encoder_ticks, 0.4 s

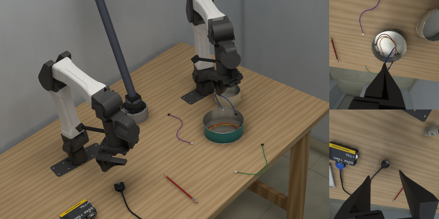R joints 11 -5 109 76 89 -24, 270 -277 125, 1 1 -100, -56 83 0, 75. L joints 23 -2 93 79 90 25, 291 183 176, 16 -7 -99, -3 100 -8, 0. Camera 1496 -824 1336, -67 43 -61, 60 80 -10
2168,1988,3284,2911,3066,1780,75,2305,2023,3110,2947,3069,2331,0

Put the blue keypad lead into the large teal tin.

2168,1988,3284,2911,3066,1780,75,2316,2011,3161,2915,3070,2343,0
